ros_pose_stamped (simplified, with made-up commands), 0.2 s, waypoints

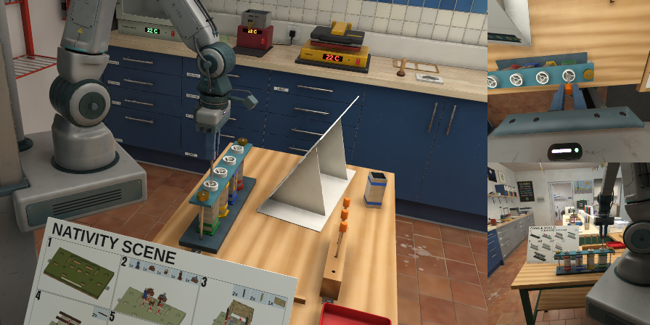R 293 -227 233, 1 0 -100, -77 -63 0, 14. Base. Camera -248 -1070 714, 54 71 -45, 82 -57 8
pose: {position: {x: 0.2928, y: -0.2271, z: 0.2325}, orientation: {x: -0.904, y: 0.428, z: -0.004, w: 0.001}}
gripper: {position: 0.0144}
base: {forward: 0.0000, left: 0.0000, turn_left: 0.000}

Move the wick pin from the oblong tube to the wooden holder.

pose: {position: {x: 0.2915, y: -0.2278, z: 0.2834}, orientation: {x: -0.904, y: 0.428, z: -0.002, w: 0.001}}
gripper: {position: 0.0047}
base: {forward: -0.0002, left: 0.0001, turn_left: 0.000}
